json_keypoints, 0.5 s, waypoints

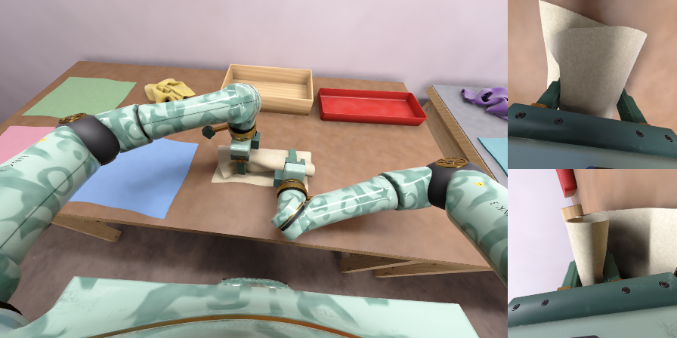R 495 -86 43, 96 -8 -27, -27 2 -96, 24. L 494 54 18, -1 1 -100, 100 -6 -1, 71. Base. Camera 170 4 479, 54 3 -84, 6 -100 0
{"right": {"points": [379.7, -76.6, 75.7, 500.8, -86.7, 64.5, 488.7, -86.0, 21.8]}, "left": {"points": [494.7, 53.1, 138.4, 539.5, 51.7, 18.1, 448.6, 57.3, 18.7]}, "base": [0.0, 0.0, 0.000]}

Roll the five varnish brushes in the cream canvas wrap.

{"right": {"points": [379.6, -76.3, 76.2, 500.5, -86.3, 64.3, 489.1, -85.6, 23.5]}, "left": {"points": [494.4, 53.8, 138.3, 536.2, 52.4, 18.3, 452.5, 57.8, 18.4]}, "base": [0.1, 0.0, 0.000]}
